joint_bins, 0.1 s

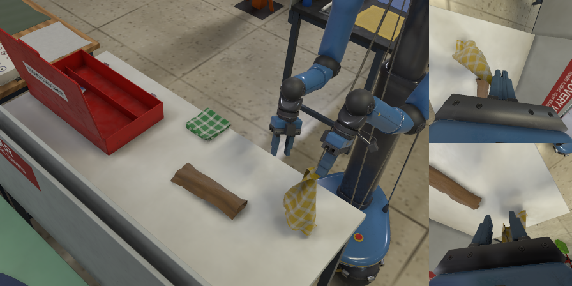R joints -8 3 110 8 -92 -46, 518 -121 180, 35 19 -92, -79 58 -18, 38. L joints -19 22 108 -10 -100 -75, 610 76 316, 52 0 -85, 85 0 52, 3. Torso joints 827. Base. Camera 1457 400 1305, -52 -46 -72, -68 74 3

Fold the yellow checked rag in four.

129 127 125 134 137 130 102 128 128 128 128 128 128 15 128 128 128 128
